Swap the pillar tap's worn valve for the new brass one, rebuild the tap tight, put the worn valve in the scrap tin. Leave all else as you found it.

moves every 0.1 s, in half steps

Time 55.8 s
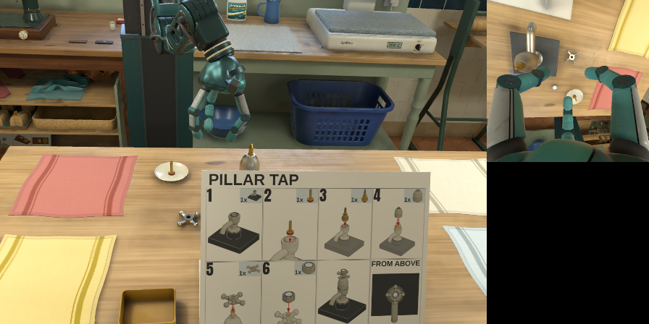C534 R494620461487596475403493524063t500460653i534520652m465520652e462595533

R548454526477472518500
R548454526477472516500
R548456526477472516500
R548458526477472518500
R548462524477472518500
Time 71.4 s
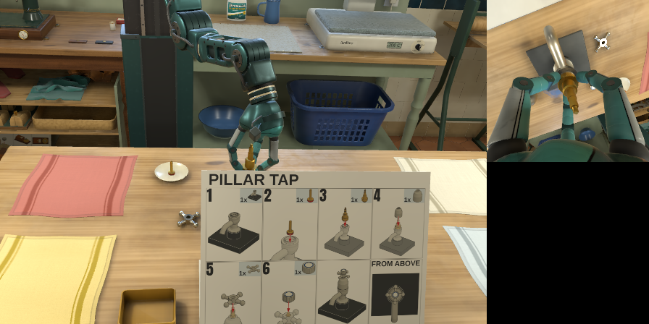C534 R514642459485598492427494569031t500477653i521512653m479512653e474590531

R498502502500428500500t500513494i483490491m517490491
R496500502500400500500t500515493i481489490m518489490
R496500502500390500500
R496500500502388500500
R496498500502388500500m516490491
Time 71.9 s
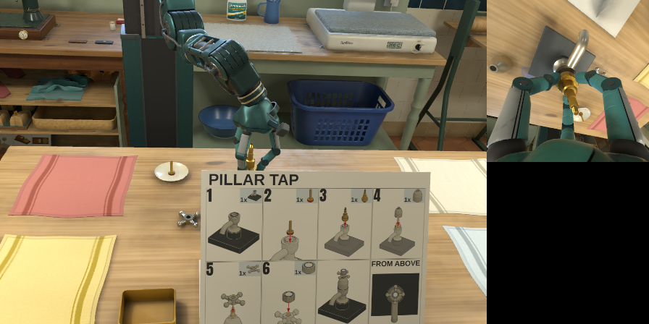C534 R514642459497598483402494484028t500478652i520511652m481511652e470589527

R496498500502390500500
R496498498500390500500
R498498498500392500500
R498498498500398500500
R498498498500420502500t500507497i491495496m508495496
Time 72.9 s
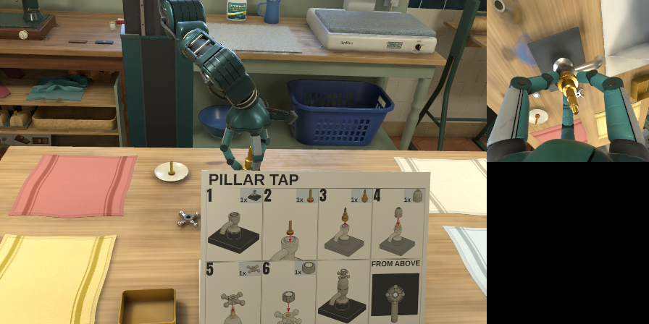C534 R514642459506599484427494432033t500475653i522513652m479512652e471579515

R504500502500610500500
R502502502500610500500i501501500
R502500500498610500500
R502500500498608500500t500499500
R502500500498608498500m499501500
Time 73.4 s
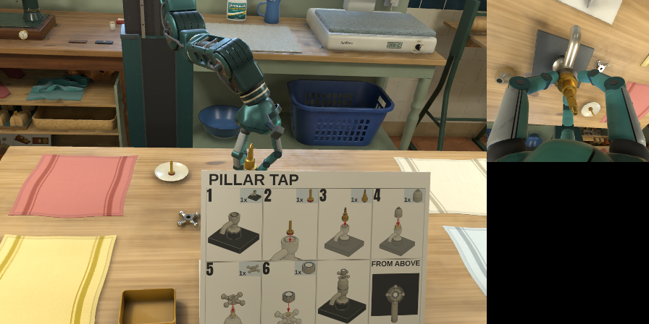C534 R514642459490598486403493523037t500473653i523514652m477513652e470590528

R502500500498610498500
R504500500498590500500t500505500i496498500m504498500
R504500498498550500500m504498500
R500500500500518500500t500505500i496498500
Rt500502499i497498499m502499499
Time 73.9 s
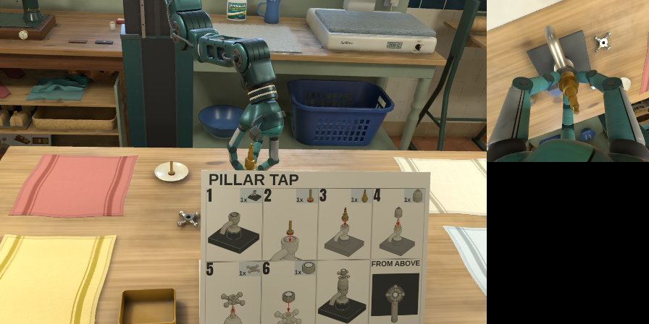C534 R514642459485599492428494569031t500476653i521512653m479512653e474590531

R498502502500482502500t500508496i490494495m509495495
R496502502500440502500t500514493i483490491m516491491
R496500502500406500500t500515493i482489490m518490491
R496500502500392500500
R494498503502388500500
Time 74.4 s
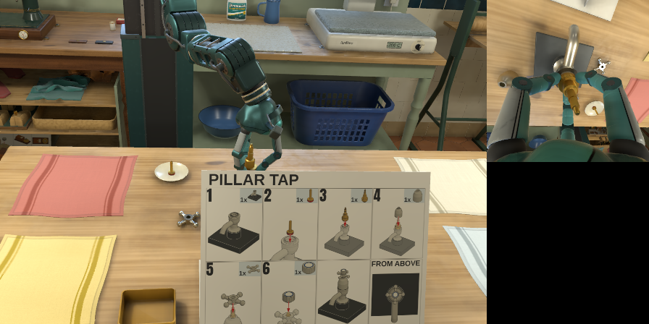C534 R514642460492598484401493511028t500478652i520511652m481511651e471591529

R494498501502388500500m516491492
R496498498502388500500
R496498498502388500500
R496498498502390500500
R496498496502394500500
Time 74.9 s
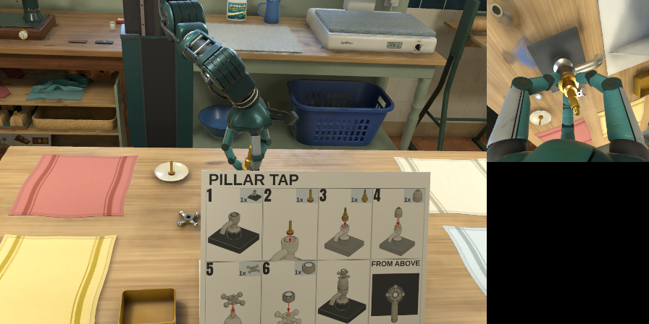C534 R514642460509598485437493423028t500478652i520511652m481511651e471581517

R498498496502410500500
R498498498502448500500
R500498498500480500500
hold
R500498500
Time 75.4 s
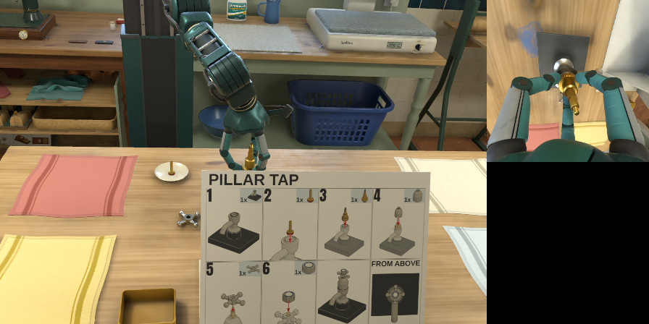C534 R514642460513598489465494407028t500478652i520511652m481511651e474570509

hold
hold
hold
Rt500512495i484490492m514492493
R500498498500506500500t500506498i493495497m507496497
R500498498500540500500t500499500i500500501m500500501
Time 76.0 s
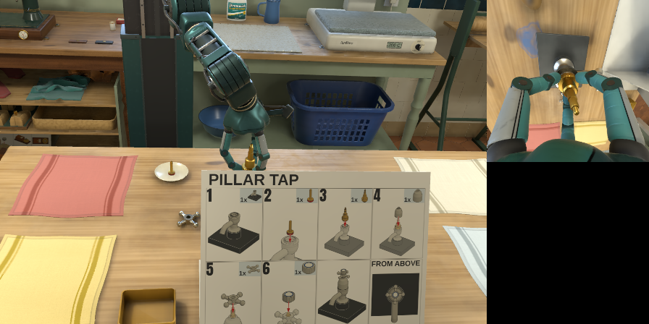C534 R514642459512599488461494408029t500477652i520511652m480511651e474571509

R500500500500578500500t500499500i501501500m499500500
R502500500498602500500t500499500i502501500m499501500
R502500502500608500500t500499499i502501499m498501499
R502500502500610498500
R502502502500610498500
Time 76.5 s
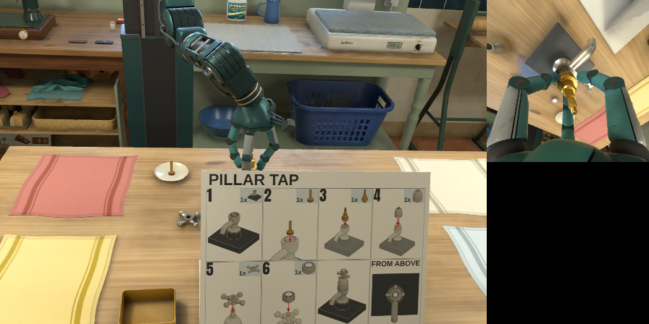C534 R514642459498599483403494475035t500474652i522513652m478513651e470586523

R504502502498610500500
R502500502498610500500m501500500
R502500500498610500500
R502500500500604500500t500500501i500500501m499500501
R504500498498570500500t500498501i497498501m502499501
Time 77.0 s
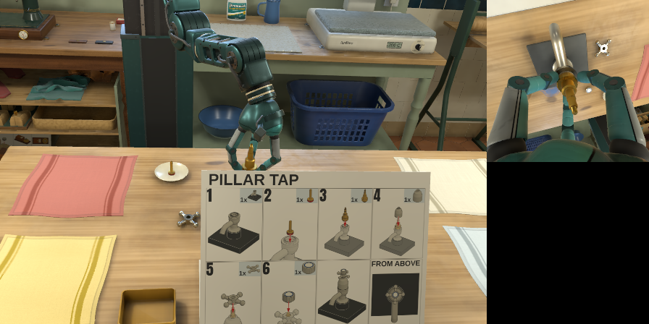C534 R514641459485599492423494564035t500474652i523513652m478513652e473590531

R502500500498532500500
Ri496498500m503498500
R498500502500498500500t500503499i497498498m502499499
R498500502500462500500t500509497i490494495m509495496
R498500502502420500500t500515495i483490491m516491492
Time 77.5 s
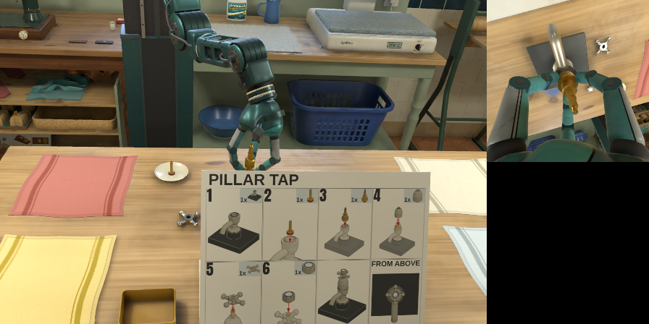C534 R514642459486598489417494555030t500475652i520511652m481511651e473591531

R498500502500394500500t500514494i482489490m517490491
R496500500500390500500
R496498500500390500500
R498498500502390500500
R498498500502388500500
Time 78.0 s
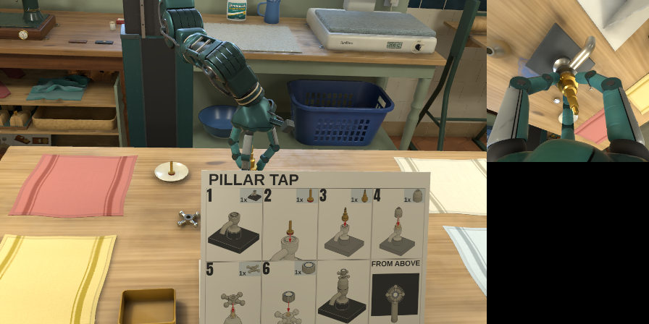C534 R514642459501598482408494461028t500477651i519511652m481511651e470587524

R498498498500390500500
R498498498500394500500
R498498498500398500500t500511496i484491492m514492493
R498498500502426500500t500505498i493496497m507496497
R500498500t500499500i500500501m500500501
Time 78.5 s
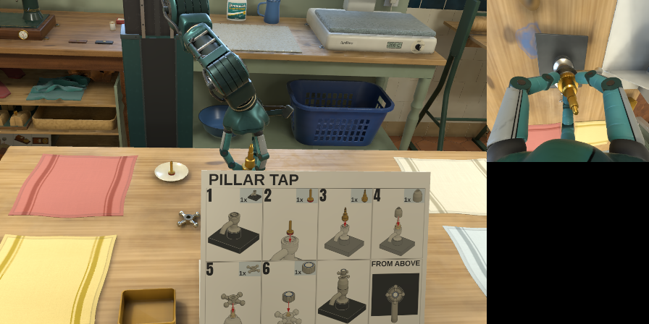C534 R514642459514598489464494407029t500476651i520511652m481511651e474571509

R500498502500520502500t500499500i501500500m499501500
R502500502498568502500t500499500i501501500m499501500
R502500504498598500500
R502500502500608498500i500500499
R502500502500610498500
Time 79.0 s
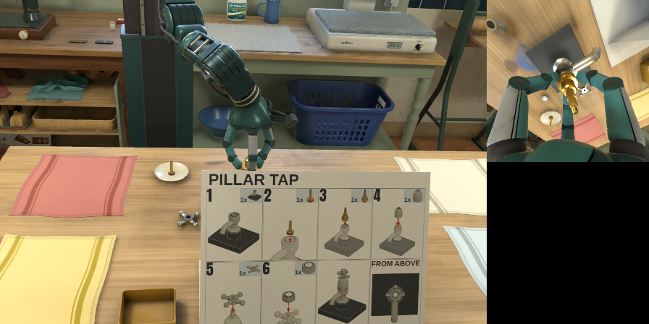C534 R514641459503599483413494451033t500474652i521512652m479512652e470583519

R504500500500610500500t500501499
R502502500500610500500t500501500
R502500502498610500500
R502500502498610500500
R504500498498608500500t500498501i501501501m499501501
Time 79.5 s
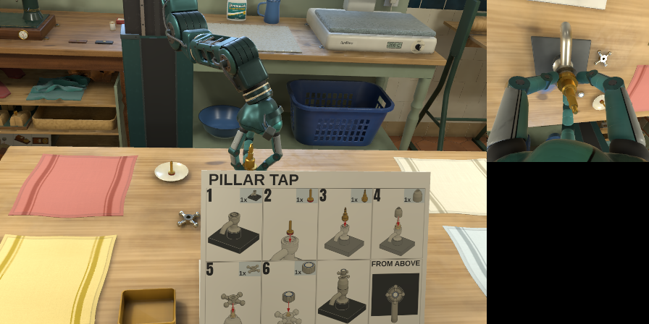C534 R514641460487599489411494545033t500474652i521512652m479512652e471591530

R502500498498582500500i497498501
R502500498498542500500t500503499i496498499m504498499
R500500500500514500500t500510497i488493495m512493495
R500500502t500516494i482490490m519489490
R500500502500474500500i482490490
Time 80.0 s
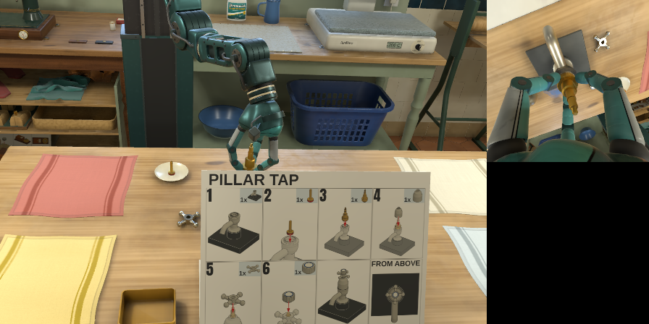C534 R514642459485598492427494568028t500478651i519511652m481511652e474590531

R498500502500432500500
R498498502500400500500
R498498502500390500500
R498498502500390500500
R496498500500390500500
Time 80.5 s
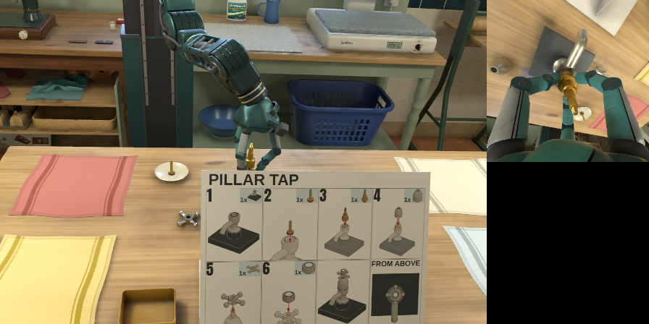C534 R514642459494598483400494496028t500478651i519511652m481511651e470589527

R496498500502390500500
R498498500502390500500
R498498500500392500500
R498498500500396500500
R498498500500416500500
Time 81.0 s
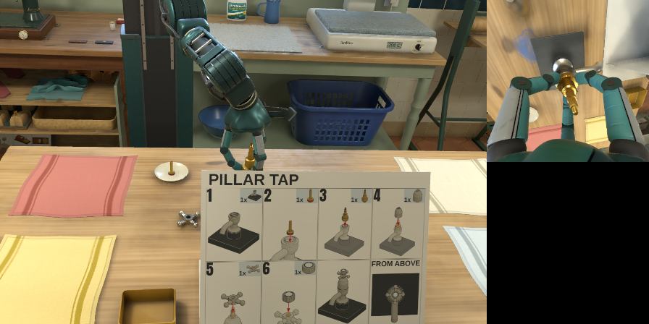C534 R514642459512598487454494411028t500478651i519511652m481511651e472576513

R498498500500456500500
R500498502500486502500
hold
hold
hold
R498498502500500500500t500507497i491494496m509495496
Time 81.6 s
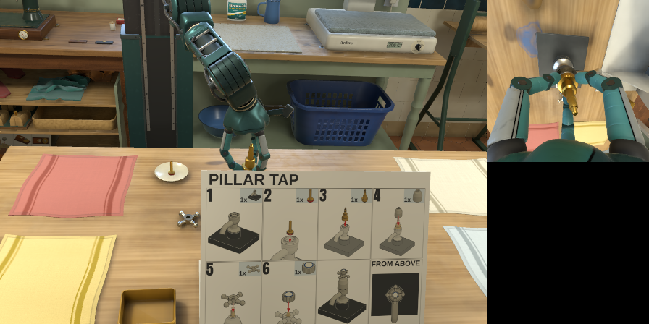C534 R514642459513599489465494407028t500478651i519511652m481511651e474570509

R498498502500506500500t500501500i499499500m501499500
R500500502500540500500t500499500i501500500m499500500
R500500502498580500500t500498500i501501500m499501500
R500500504498602500500
R502500504498608500500
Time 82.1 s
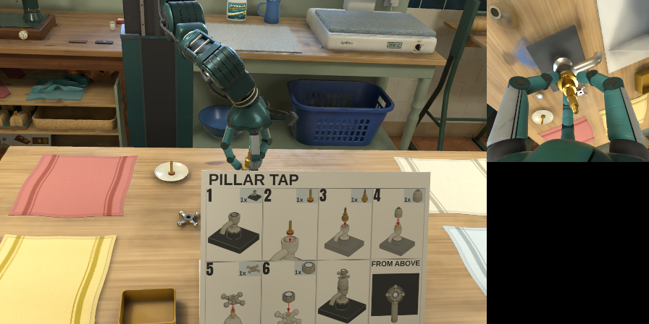C534 R514641460504599484421493439033t500475652i522513652m479512652e471581517

R504500502500610498500i500500499
R504500500500612498500
R504500500498610498500
R502500500498610500500
R502500500498610500500
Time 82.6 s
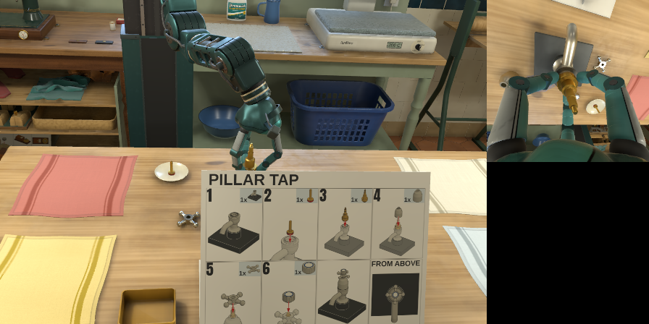C534 R514641460489599487406494533034t500475652i522513651m479512652e471590529

R502500498498604500500t500498501i502501501m501500501
R504500498498570500500t500500501i499500500m501499500
R502500498498532500500t500506498i492495497m509495496
Rt500513495i484491493m516491492
R498500500500498500500t500514494i482490491m519489490
